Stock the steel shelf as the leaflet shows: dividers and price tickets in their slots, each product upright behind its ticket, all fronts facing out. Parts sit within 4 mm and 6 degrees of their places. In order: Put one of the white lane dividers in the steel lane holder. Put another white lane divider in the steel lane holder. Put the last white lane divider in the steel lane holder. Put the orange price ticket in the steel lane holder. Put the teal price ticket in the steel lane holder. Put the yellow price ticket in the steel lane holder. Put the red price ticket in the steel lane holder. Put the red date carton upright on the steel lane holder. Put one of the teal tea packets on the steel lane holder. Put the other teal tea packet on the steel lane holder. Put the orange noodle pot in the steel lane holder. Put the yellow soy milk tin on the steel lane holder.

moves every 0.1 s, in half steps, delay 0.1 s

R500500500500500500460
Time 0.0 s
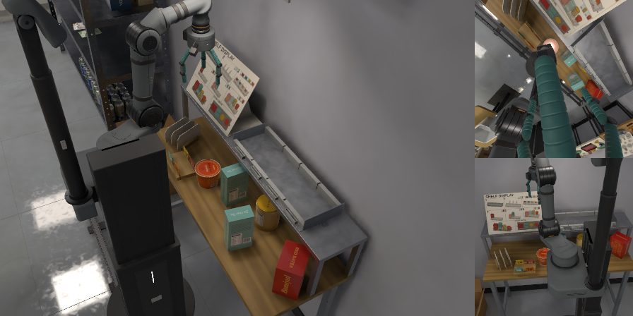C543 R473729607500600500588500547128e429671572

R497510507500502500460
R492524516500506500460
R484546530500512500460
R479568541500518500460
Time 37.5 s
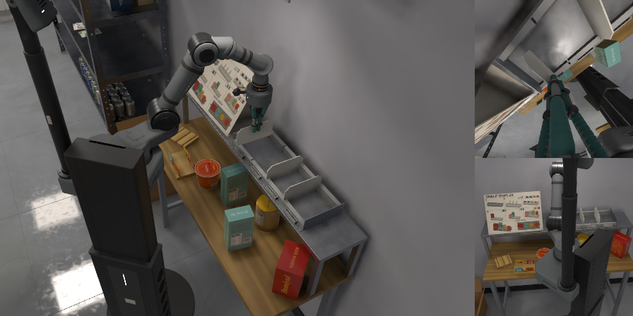C543 R532779591499600500548500412007e482684575

R569524475
R542522484
R519512493
R504502500
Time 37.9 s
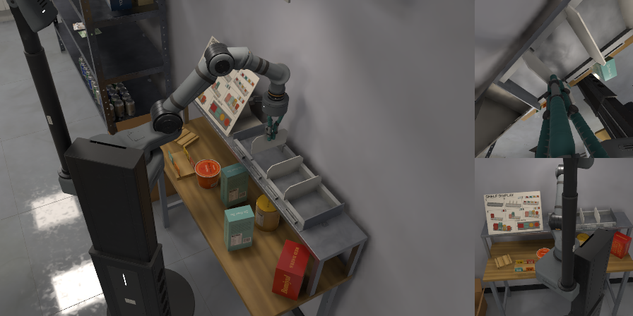C543 R543784586499600500548500412007e491690573

hold
hold
R496506498
R495514496500502500500
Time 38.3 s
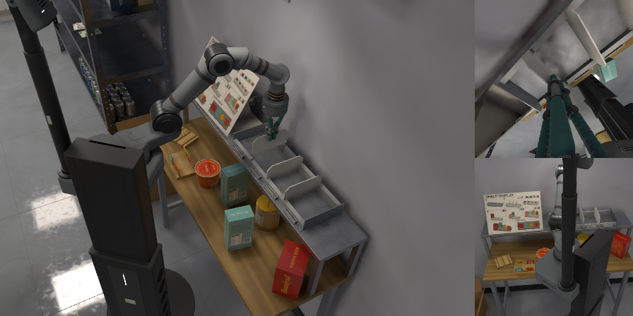C543 R543785586500600500548500412007e490689573

R495516496
R498516499
R500516500
R500516500
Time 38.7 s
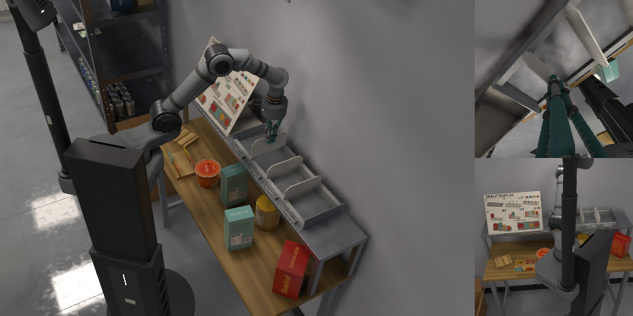C543 R543788586500600500547500412007e491690573

R502516501
R504518502
R504526502
R502530501
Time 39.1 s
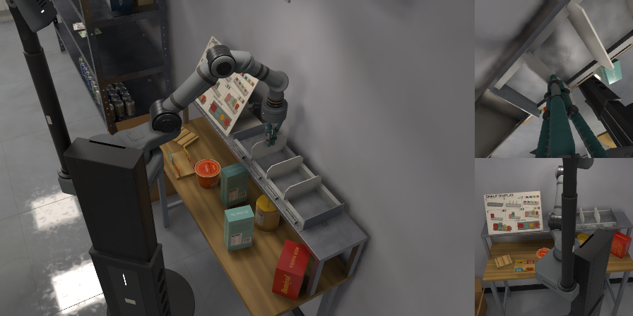C543 R543794586500600500547500412007e493692574

R500526500
R498518499
R498510499
hold
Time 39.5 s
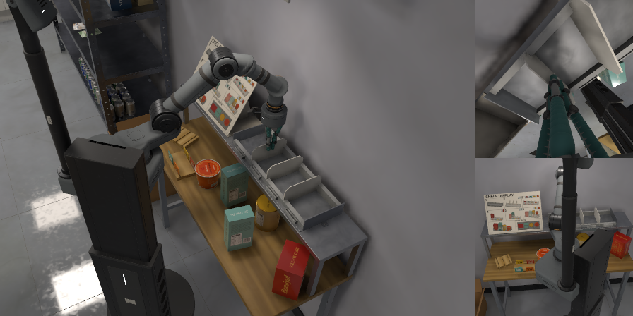C543 R543797586500600500547500412007e494694574

hold
R500504500500500500511
hold
hold
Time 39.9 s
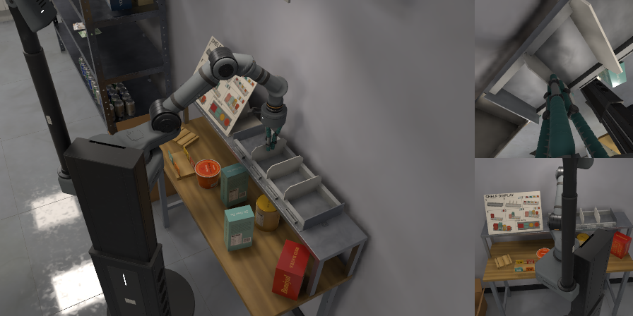C543 R543797586500600500547500412017e494694574

hold
hold
hold
R500480500
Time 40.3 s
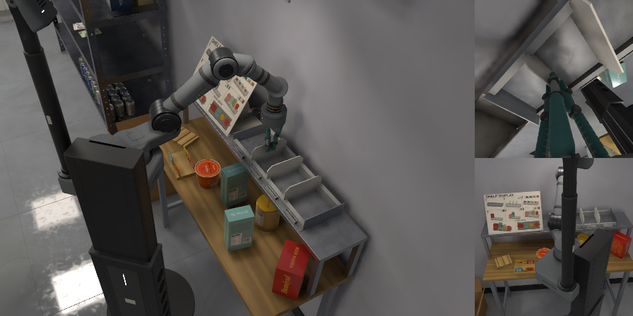C543 R543797586500600500547500412018e494694574

R500462500
R499450502
R492448503499502502500
R469460510498510499500
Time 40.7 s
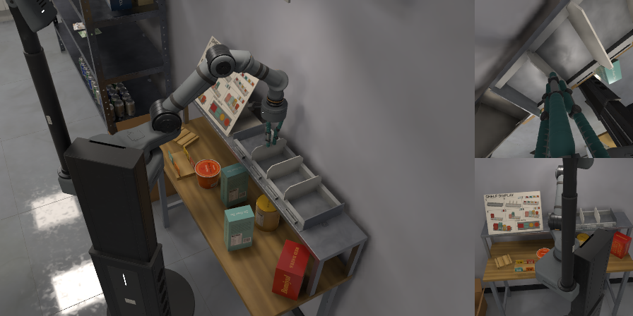C543 R542787586500600500547500412018e490690573

R441478517496516498518
R418486526495522497500
R404490531493526497500
R402498532493528497500
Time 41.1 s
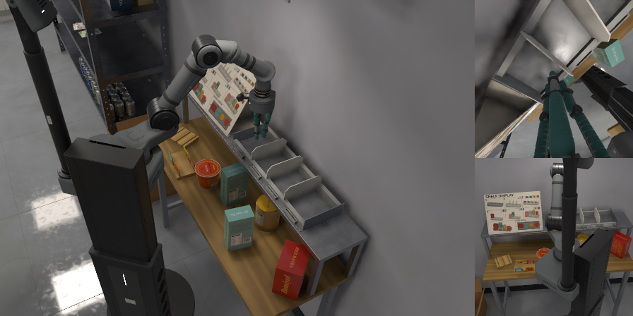C543 R523783592503600496530495405033e475682578

R403506533493530497500
R405516533493532497500
R408526532493534497500
R417540532492534494500
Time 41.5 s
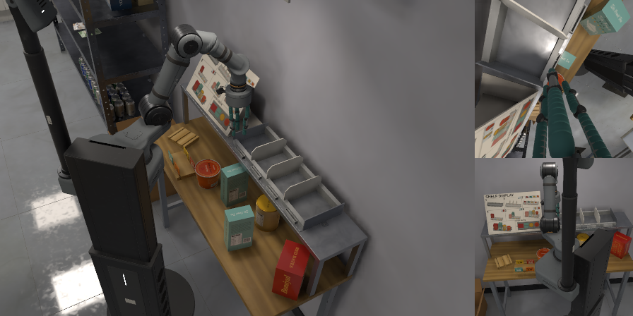C543 R503788600505599490505490401036e460678585

R426548532493534492500
R434554529494534493500
R442556526494534493500
R444558525493536490500
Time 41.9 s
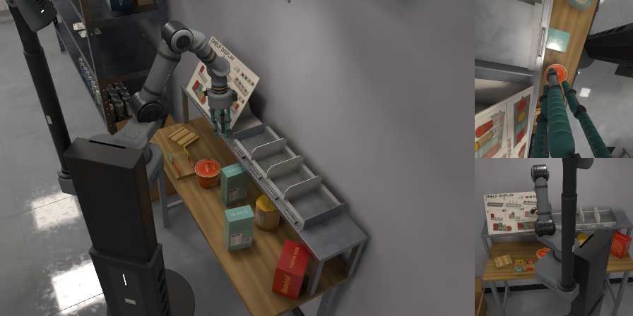C543 R490798605507599485482486403036e453681595

R444558527494536489500
R444558527496534489500
R443558524496534489500
R441558523497534488500
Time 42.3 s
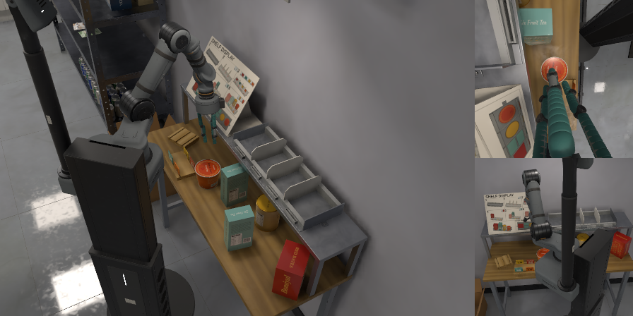C543 R477813611510597477453485413036e449689608

R439558527497534488500
R435558527495534487500
R432562528496534485500
R430564527498532486500
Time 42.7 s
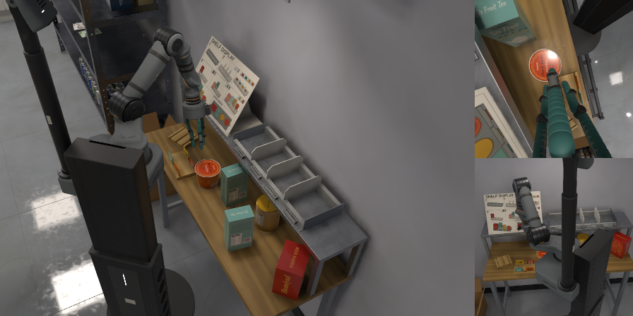C543 R462827617514595471431488428036e440701620

R426564527498532486500
R426566527498530486500
R426566527500528487500
R428566526501526487500
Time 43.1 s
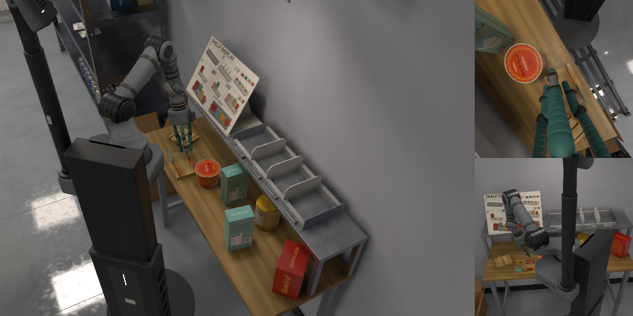C543 R448840623516593466418493444036e427716631

R434562524501522487500
R450552517500516491500
R470538508501510494500
R488520503
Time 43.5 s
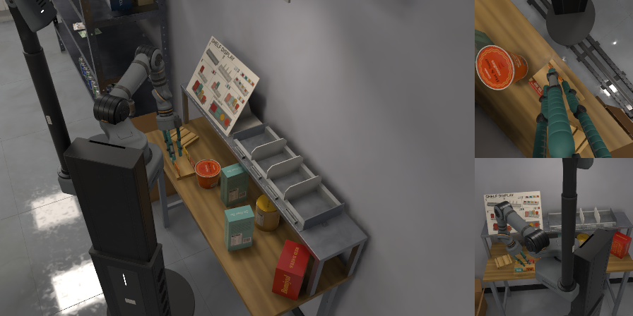C543 R437851626518591463411500455036e417728636

R497506501502502501500
hold
hold
R500510496503498499500
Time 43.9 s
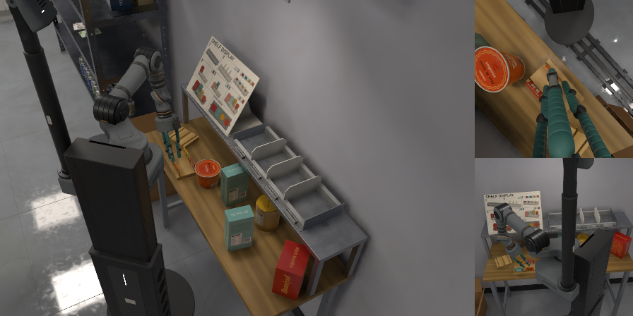C543 R437852627518591464410500456036e417729636

R503522488503498497500e492518483
R506534483503500497500e496532480
R506540483e500538485
R507538485e501536487
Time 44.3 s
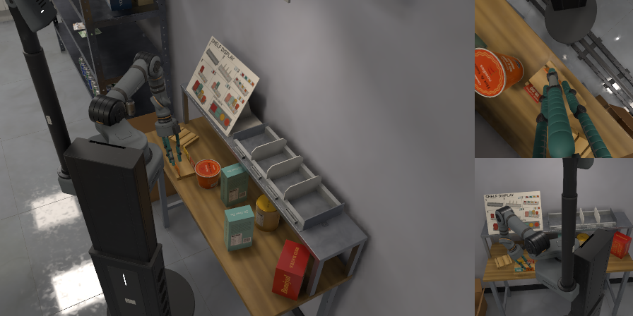C543 R438859623519592465410502456036e416735633

R508530488e499530484
R503516493
hold
hold
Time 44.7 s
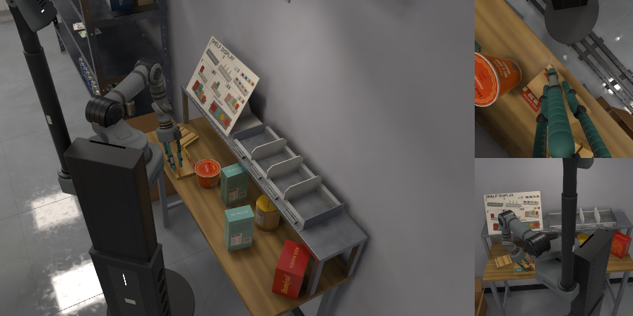C543 R438863622519592465410502456036e417740631

R501500503500500500464
hold
hold
hold
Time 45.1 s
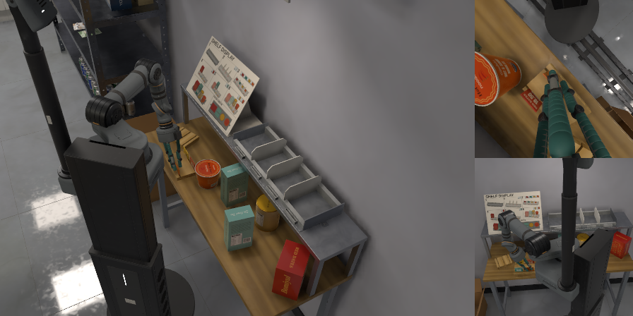C543 R439863622519592465410502456015e417740631

hold
hold
hold
hold
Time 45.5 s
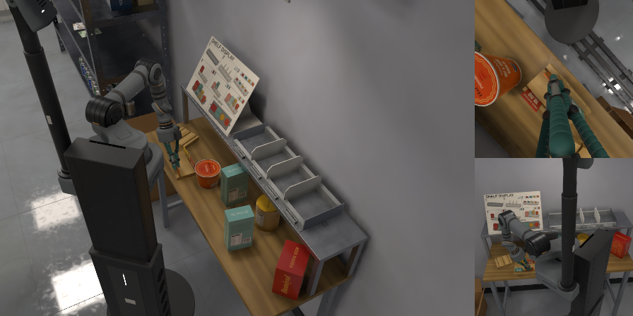C543 R439863622519592465410502456007e417739631

hold
hold
R500480500
R502462496
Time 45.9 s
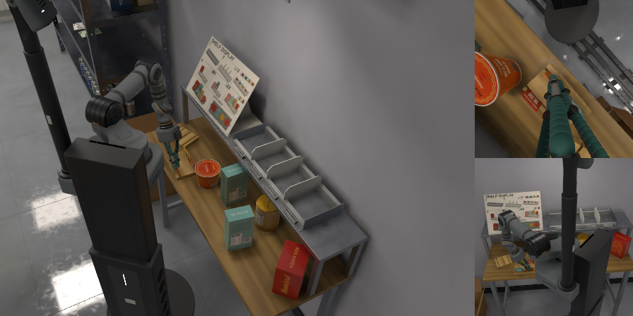C543 R439860622519592466410502456007e417738631

R515456481
R531456461e520460465
R550454444e534460450
R560454431
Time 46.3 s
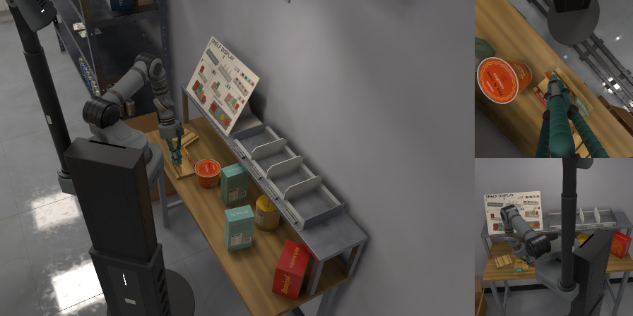C543 R445852614519592466410502455007e421728623

R563454426498498499500
R566452425
R564452424
R564454424
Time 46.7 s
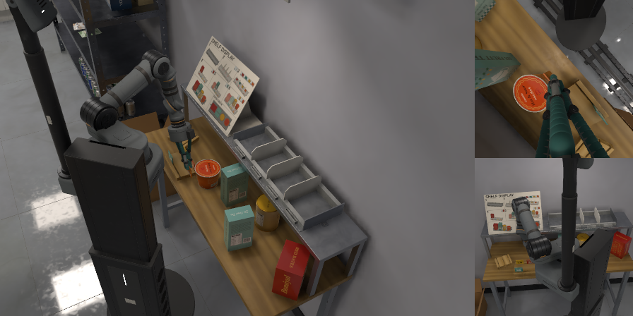C543 R459841598519592466411502455007e431717610

R565454426
R565454426
R565452426
R563452426497500501500
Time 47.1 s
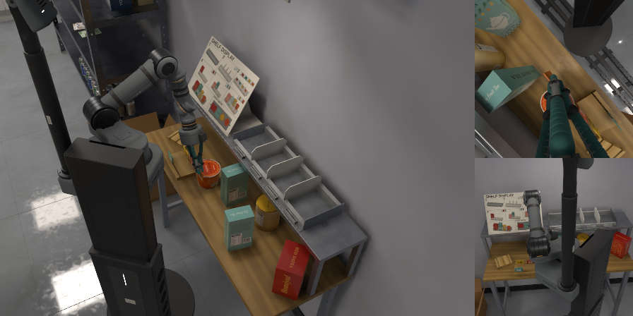C543 R475829579519592466411502454007e440708596

R564450424497498501500
R563450426
R562448427
R564448428498500499500
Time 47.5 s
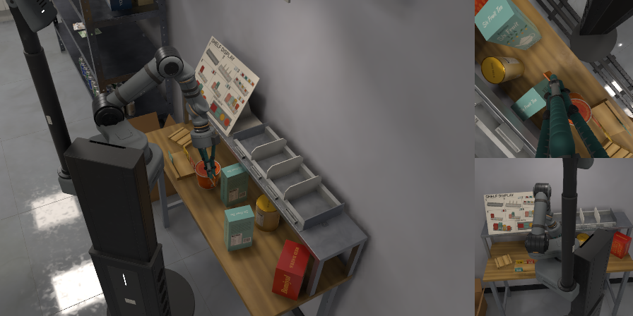C543 R488818563519592466411501454007e447699584

R566450429e538464460
R569452431
R575456433498498499500
R577460434
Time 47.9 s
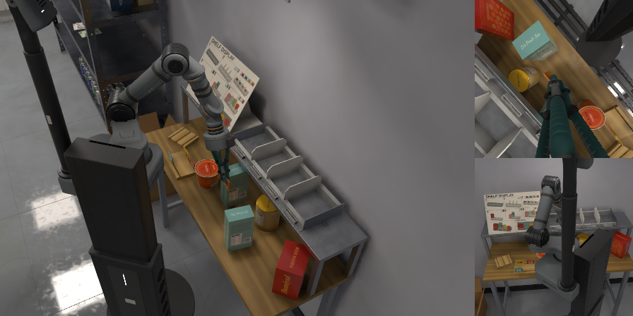C543 R502809549519592465412501453007e456692575

R581464434
R586468434
R586472434500498500500
R585472436
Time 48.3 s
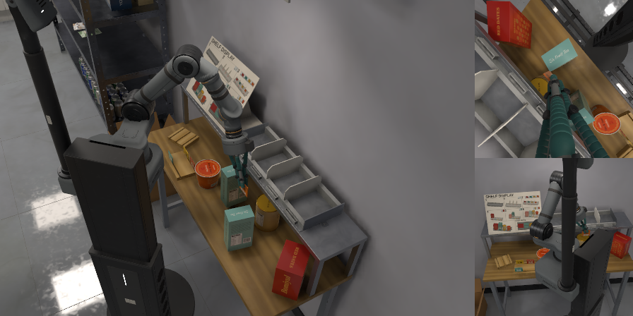C543 R522801533519592465412500453007e468689567

R585474436
R587476436
R588478437498498499500
R588482437
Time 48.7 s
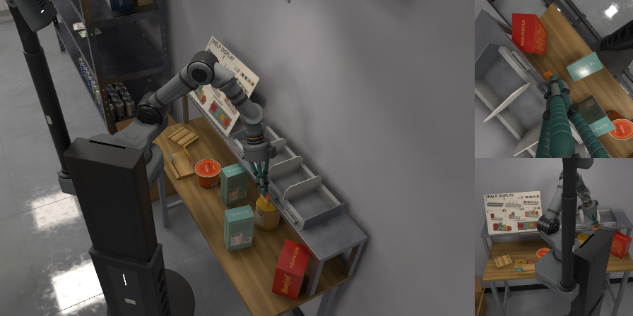C543 R541796519519592464412499452007e481691558

R586484438
R582488441
R564494452
R544502467
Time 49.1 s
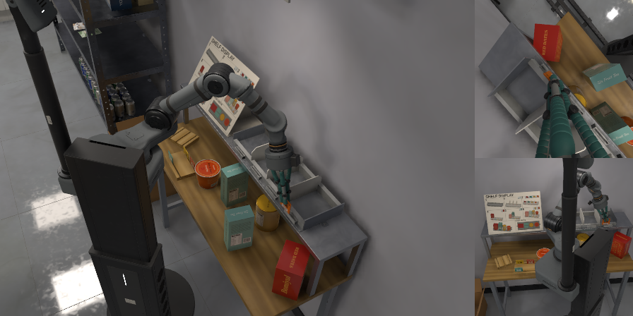C543 R556794508518592464412499452007e494696549

R522502486
hold
hold
hold
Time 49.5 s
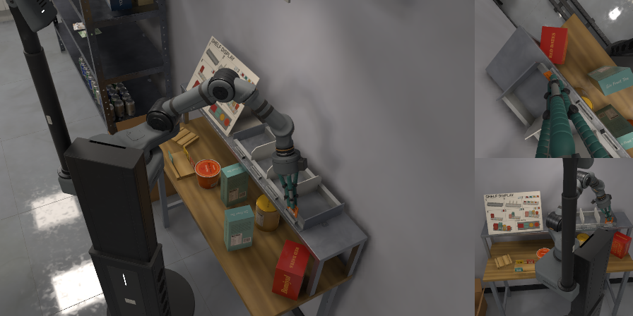C543 R558794507520591464412500452007e495698547

R499506502502500501500
R497512501506502501500
R497514501
R498512499504500502500
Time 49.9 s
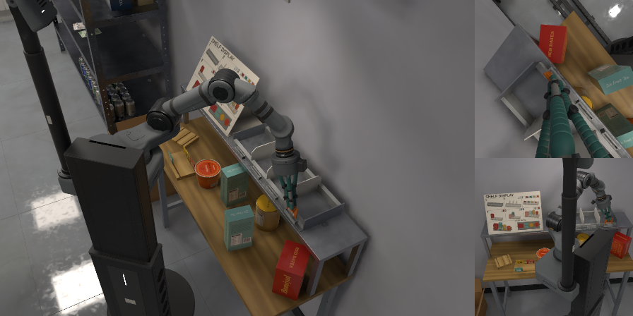C543 R558796507519592467412501452007e496698546

R500512500
R500514500
R499516502
R499516502
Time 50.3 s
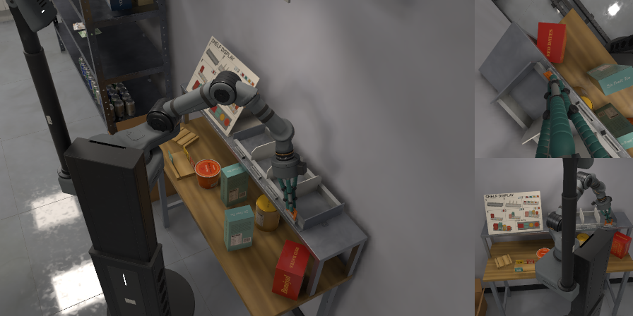C543 R558799507519593467412501452007e497700546

R499516502
R499516502
hold
hold
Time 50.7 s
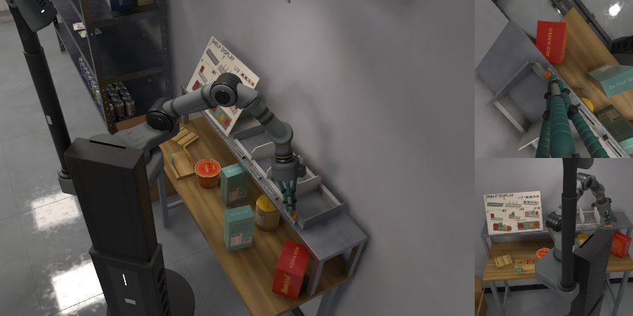C543 R558802507519592467412501452007e498701546

R500506500502500501511
hold
R500504500
hold
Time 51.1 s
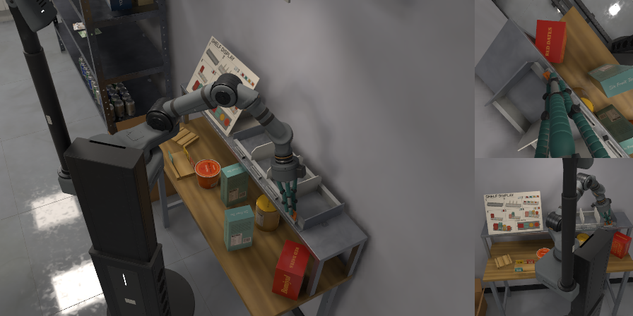C543 R558802507519593467412501452018e498701546

hold
hold
hold
hold
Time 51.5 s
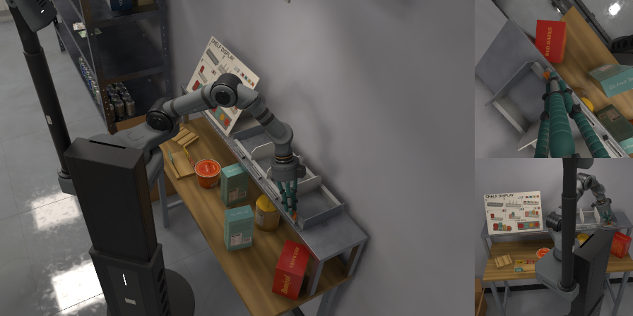C543 R558802507519593467412501452018e498701546

R495482506
R491460514
R488446521
R483440527
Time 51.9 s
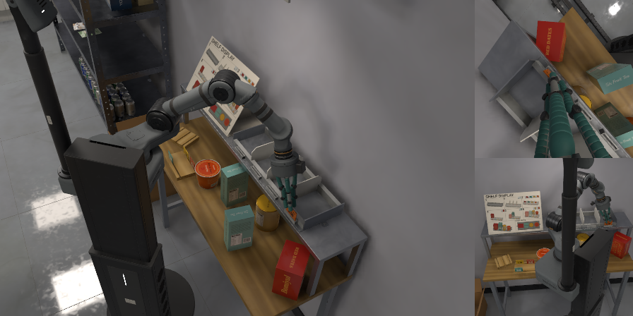C543 R556793510519593467412501452018e494697548

R470438541
R454442556500500500518
R438464568
R426488578
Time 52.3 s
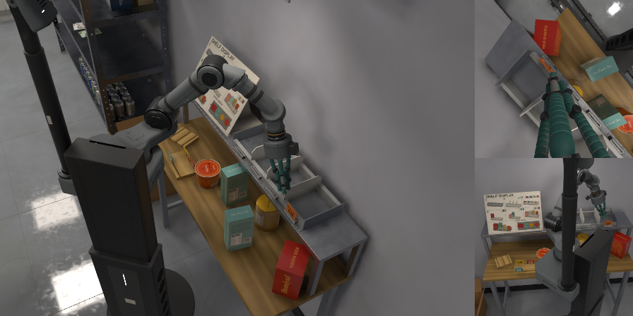C543 R547783521520593468412502452024e482687557

R425510578501502503500
R425524576
R426534574503502503500
R425538576505500504500
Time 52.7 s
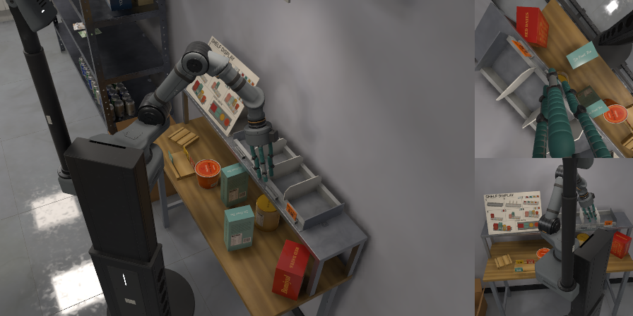C543 R531788538519593469412502452036e470684567

R426540574506500505500
R429540573506502505500
R431542574506502505500
R431542574506500505500
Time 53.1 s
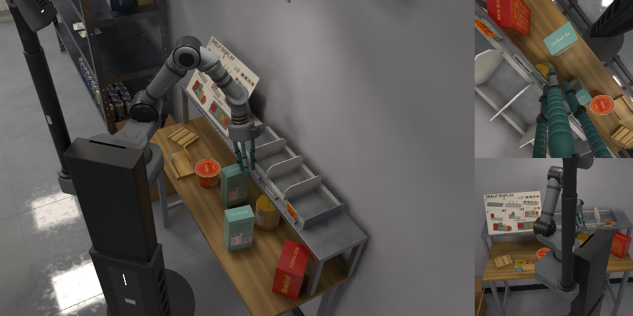C543 R513798556516595473412501453036e463684575

R429542573506500505500
R429544573508500506500
R429544573508502506500
R432544572509502504500
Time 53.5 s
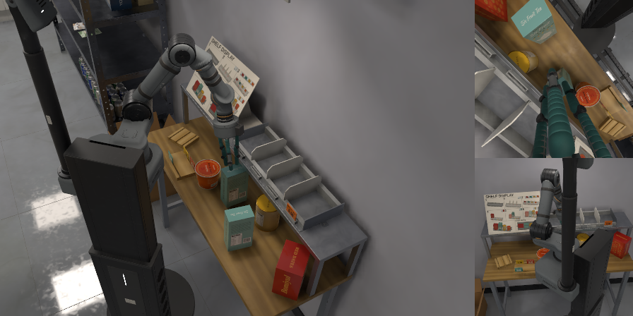C543 R498807572512597478411501454036e458686582

R429544573509500504500
R429544573508500506500
R428544570510500507500e490520537
R430544571511500505500e484522539
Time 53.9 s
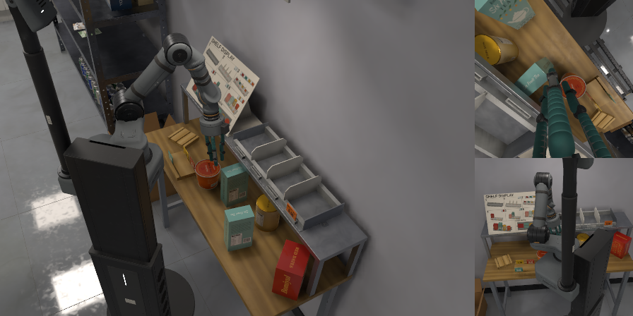C543 R482817588509598484411501454036e453691591

R430544571509502504500e478524543
R428544570509502504500
R425544571508500506500
R427544572508500506500
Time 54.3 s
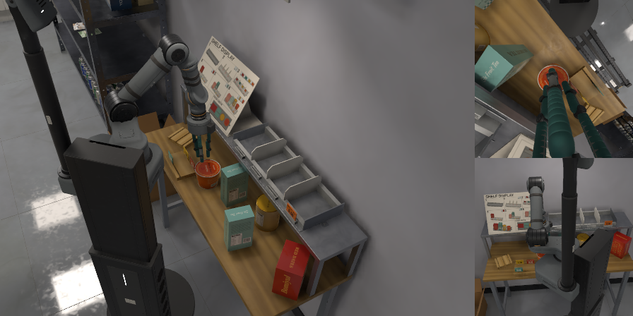C543 R466827604505599490411500455036e448697601

R428544570509500504500
R429544568509500504500
R426544569509500504500
R430546571509500504500
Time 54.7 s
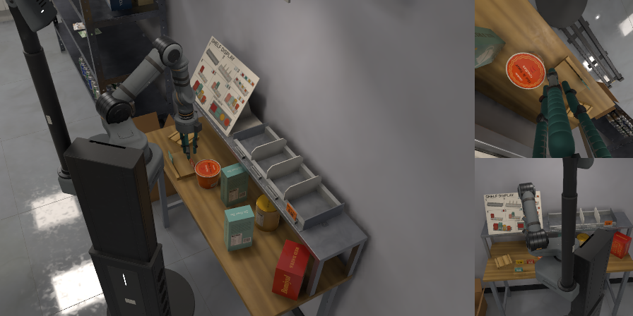C543 R451837620503600495411500455036e439705612

R431546569507500503500
R431546568507500503500
R430546567507500503500
R434546562
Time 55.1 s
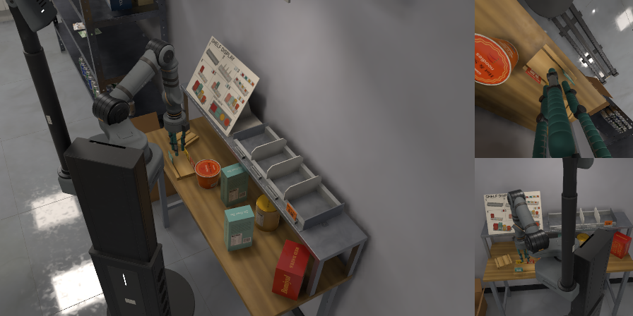C543 R437846633501600498411500455036e430715625

R452540546504500502500
R467532529
R487518514
hold
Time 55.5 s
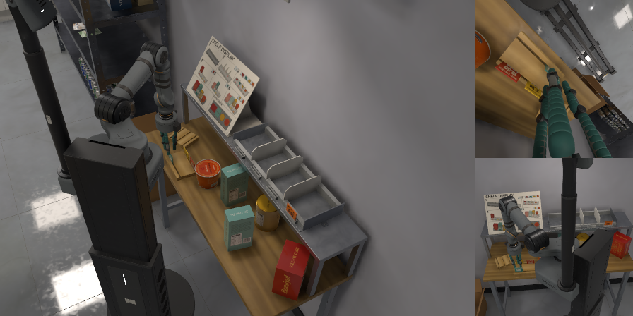C543 R429853641500600499410500455036e425721632

hold
hold
hold
R501512503499500502500
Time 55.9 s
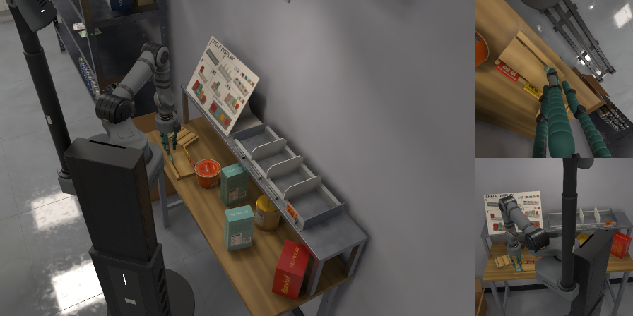C543 R429853640500600500411500455036e425721633

R502524501498500504500
R504536500
R503542499
R499538497
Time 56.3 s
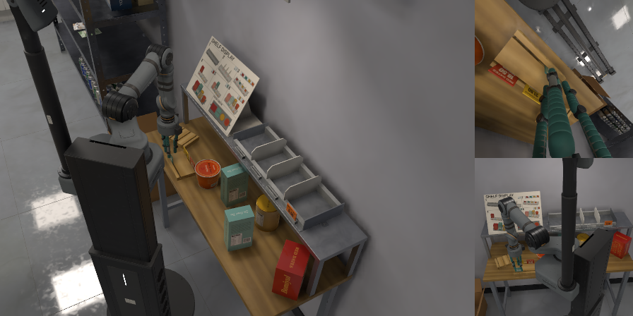C543 R430860641498600499410498456036e429728637

R498528499
R499516502
hold
hold
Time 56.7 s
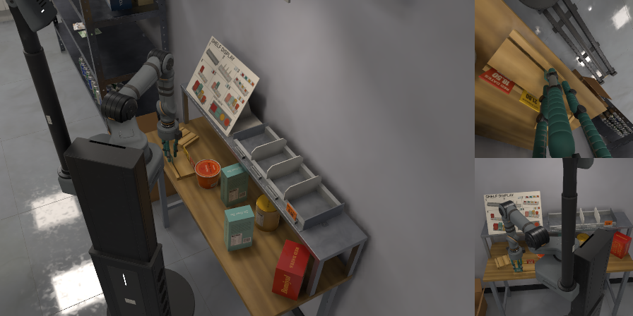C543 R430864640498600499410498455036e429732638

R500498500500502500464
hold
hold
hold
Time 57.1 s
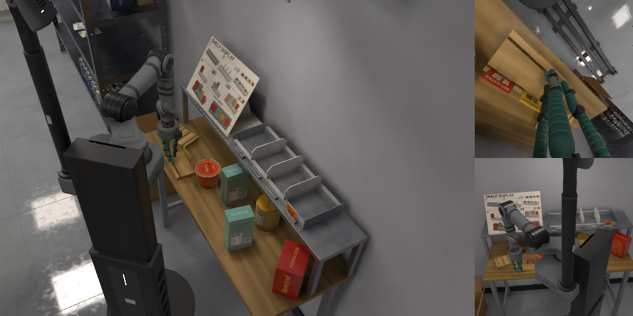C543 R430864640498600499410498456020e429732638

hold
hold
hold
hold
